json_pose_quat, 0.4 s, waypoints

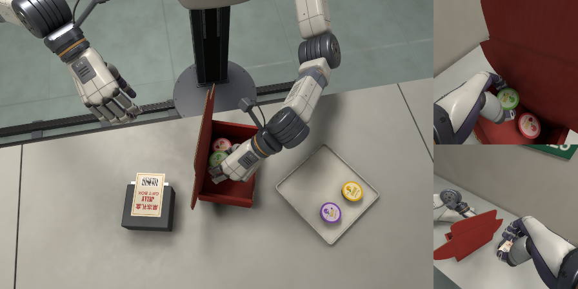R 521 -257 305, 6 39 -92, 98 17 14, 32, tips 15 23 124, 21 71 125, 4 70 125, -13 71 121, -27 73 109. L 614 -87 92, -34 -33 -88, -69 72 0, 45, tips 15 -16 124, 24 -77 125, 6 -76 125, -10 -42 56, -22 -42 51. Base. Camera 873 -140 883, -36 6 -93, 18 98 -1
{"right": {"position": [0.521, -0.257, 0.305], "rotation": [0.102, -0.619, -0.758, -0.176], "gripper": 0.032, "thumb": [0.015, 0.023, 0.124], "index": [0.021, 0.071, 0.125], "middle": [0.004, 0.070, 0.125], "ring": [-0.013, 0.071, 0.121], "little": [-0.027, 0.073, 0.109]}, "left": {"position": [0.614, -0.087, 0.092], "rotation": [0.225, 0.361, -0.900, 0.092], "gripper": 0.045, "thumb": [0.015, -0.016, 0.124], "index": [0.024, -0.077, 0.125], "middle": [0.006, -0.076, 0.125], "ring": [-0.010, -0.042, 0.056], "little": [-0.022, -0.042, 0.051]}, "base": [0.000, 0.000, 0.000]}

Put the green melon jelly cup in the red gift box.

{"right": {"gripper": 0.033, "index": [0.022, 0.071, 0.126], "middle": [0.004, 0.071, 0.126]}, "left": {"position": [0.615, -0.087, 0.037], "rotation": [0.224, 0.361, -0.900, 0.093], "gripper": 0.030, "thumb": [0.016, -0.025, 0.123], "index": [0.024, -0.072, 0.125], "middle": [0.006, -0.072, 0.124], "ring": [-0.011, -0.042, 0.057], "little": [-0.021, -0.041, 0.052]}}
